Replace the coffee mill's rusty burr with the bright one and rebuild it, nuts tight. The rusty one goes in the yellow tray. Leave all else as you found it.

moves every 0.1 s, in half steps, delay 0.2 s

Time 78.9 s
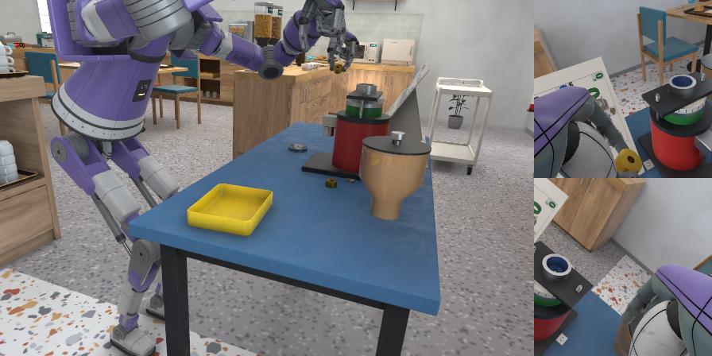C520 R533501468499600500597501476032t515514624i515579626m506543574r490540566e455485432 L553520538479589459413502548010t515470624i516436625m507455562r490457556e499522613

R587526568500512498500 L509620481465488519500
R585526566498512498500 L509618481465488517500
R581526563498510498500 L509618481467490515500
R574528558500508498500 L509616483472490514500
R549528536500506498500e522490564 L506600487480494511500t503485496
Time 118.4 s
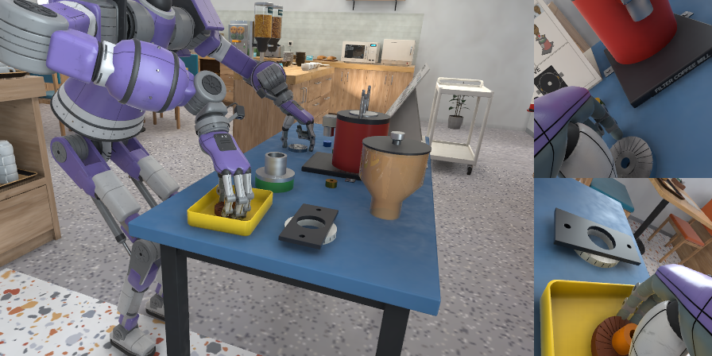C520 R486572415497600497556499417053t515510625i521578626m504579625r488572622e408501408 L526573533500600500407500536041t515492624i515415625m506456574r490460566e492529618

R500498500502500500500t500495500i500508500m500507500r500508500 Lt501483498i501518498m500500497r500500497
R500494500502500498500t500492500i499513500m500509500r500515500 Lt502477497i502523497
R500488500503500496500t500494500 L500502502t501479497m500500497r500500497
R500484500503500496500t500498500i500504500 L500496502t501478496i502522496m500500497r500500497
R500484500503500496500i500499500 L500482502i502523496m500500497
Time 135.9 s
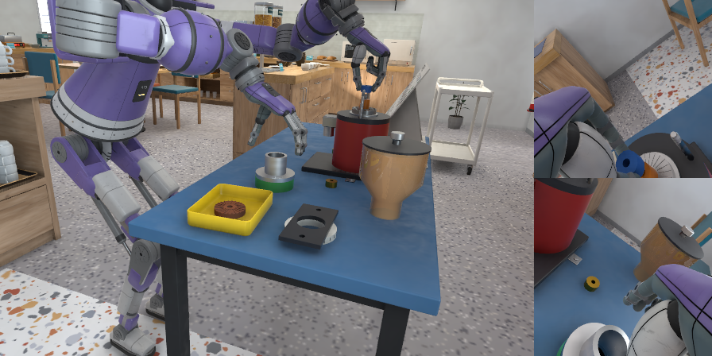C520 R507552456500600500593500464096t515487623i521605625m504606625r487607621e429495413 L563522490499600501407499536010t516472624i516439625m507455563r490457556e517500565

L500514500
L500510500
hold
hold
R500514500 Lt501487496i502513496
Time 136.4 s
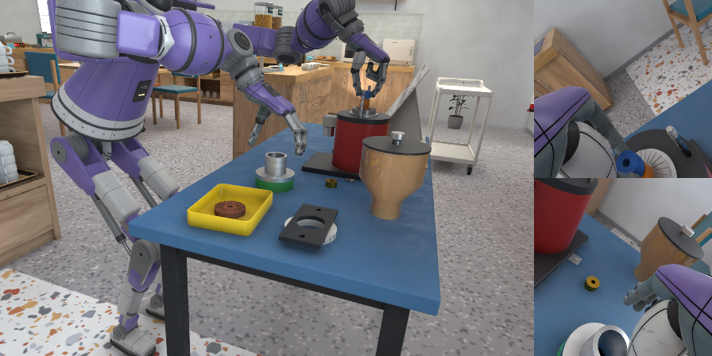C520 R507552456500600500593500464096t515487623i521605625m504606625r487607621e429495413 L563525490499600501407499536010t516472624i516439625m507455563r490457556e516501566

R500530500 Lt500495499i500505499
R498548500 Lt500501500i500499500
R498558500 Lt500501500
R500560500 L496502499t500502500i500499500
R500554500 L491504503498500498500t500502500i500498500
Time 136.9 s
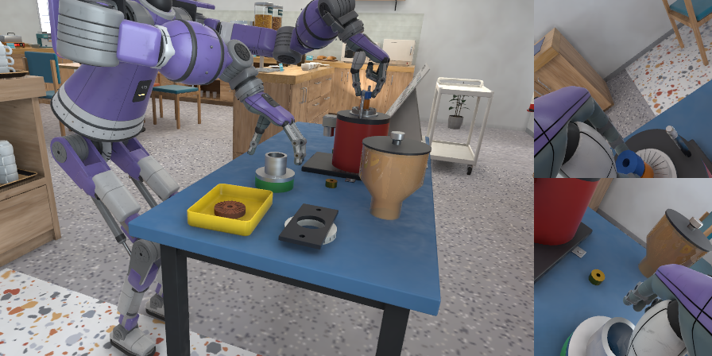C520 R507561456500600500593500464096t515488623i521605625m504606625r487607621e429500413 L563525490499600501407499536013t516474624i516437625m507455563r490457556e516501566

R498540500 L482504526t500504500i500495500m500500501r500500501
R498528500 L475504543t500502500i500494499m500502504r500502505
L481504519m500502507r500501505
R500504502 L487502478m500502508r500501505
L483500453t499500500i500503499m500500506r500501505
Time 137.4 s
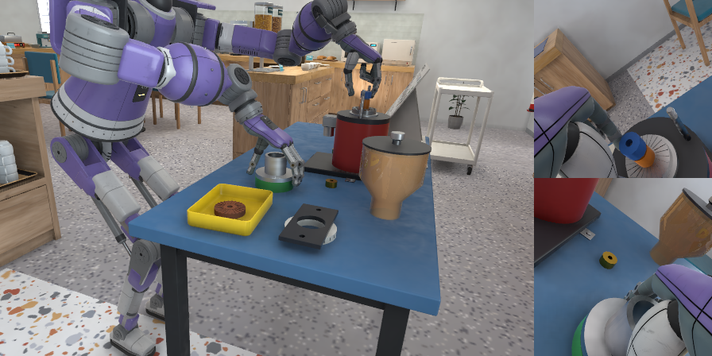C520 R507570456500600500593500464096t515488623i521605624m504606625r487607621e429505414 L560526495500600500407500536020t516477624i515426625m507457567r490458560e517504572

L478500448i501505500m500499504r500501505
L513500455i502511499m500499503r500501504e499482457
L556498468i502511499
L555498498i501503500
L528500529i500500501
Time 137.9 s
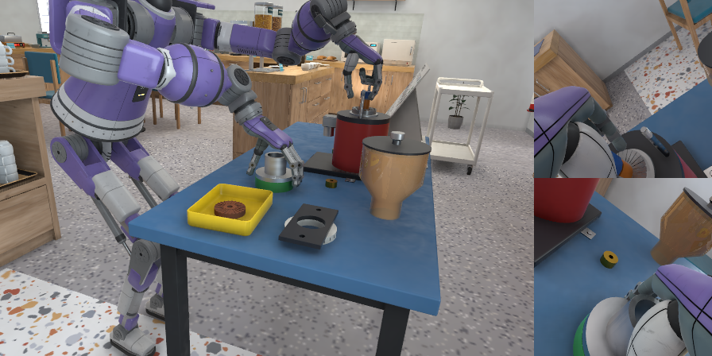C520 R507570456500600500593500464096t515488623i521605624m504606625r487607621e429505414 L562526484500600500407500536018t515477624i515431625m507457574r490460566e516501561

L519500546
L523500550
L489502547t492494499
L448500534t494491499
L445500502t499497500
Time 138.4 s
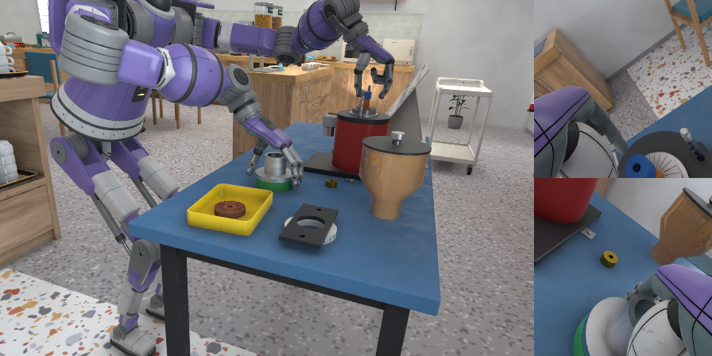C520 R507571456500600500593500464096t515488623i521605624m504606625r487607621e429505414 L566526493500600500407500536020t515479625i515430626m507457574r490460566e517502569

L474498470t501500500
L481502453i500500499
L478502448i501503499
L509502453i502509499e499484457
L554498466i502511499
